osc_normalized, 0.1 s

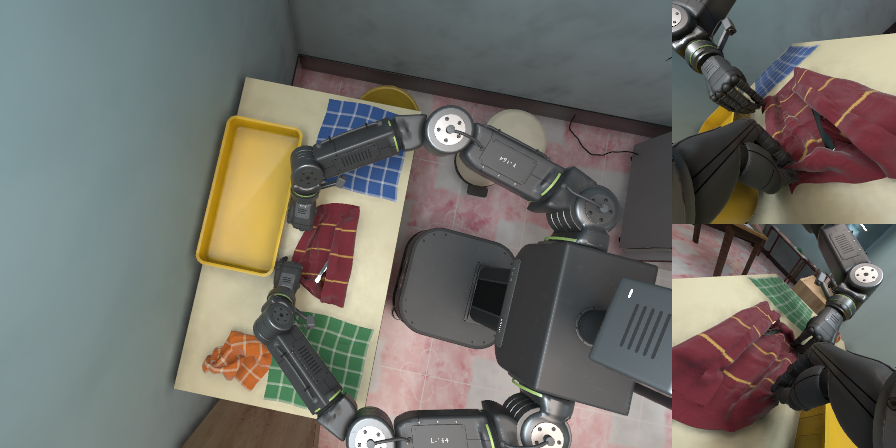R 606 -68 44, -1 1 -100, -7 100 1, 0, tips 11 36 104, 18 40 105, 3 37 105, -11 38 102, -23 40 92. L 603 72 13, 0 -3 -100, -7 100 -3, 0, tips 12 -29 104, 18 -38 104, 2 -37 105, -11 -38 102, -23 -73 92. Base. Camera 517 -6 995, 2 -7 -100, -97 -26 0

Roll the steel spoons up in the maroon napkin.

[0.000, 0.000, 0.000, 0.000, 0.000, 0.000, 1.00, 0.000, 0.000, 0.000, 0.000, 0.000, 0.000, 0.000, 0.000, 0.000, 0.000, 0.000, 0.000, 0.000, 0.000, 0.000, -0.001, -0.005, 0.000, 0.000, 0.000, 0.000, 0.99, 0.000, 0.000, 0.000, 0.000, 0.000, 0.000, 0.000, 0.000, 0.000, 0.000, 0.000, 0.000, 0.000, 0.000, 0.000, 0.000, 0.000, 0.000]
